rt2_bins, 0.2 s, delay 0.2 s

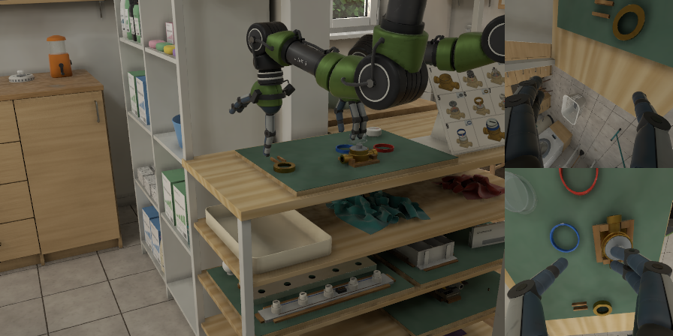R 589 74 951, 0 0 -100, -100 -6 0, 62, tips 0 -40 145, 12 39 146, -12 39 146. L 515 386 1010, 53 19 -83, -78 -26 -56, 126, tips 0 75 145, 12 -74 147, -12 -74 147. Base. Camera -697 778 1360, 90 -29 -34, -32 -95 -3

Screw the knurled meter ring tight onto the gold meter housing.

0 128 128 128 128 128 128 129 128 128 128 128 128 128 128 128 128 128 128 128 128 128 128 0 128 128 128 128 128 128 128 128 128 128 128 128
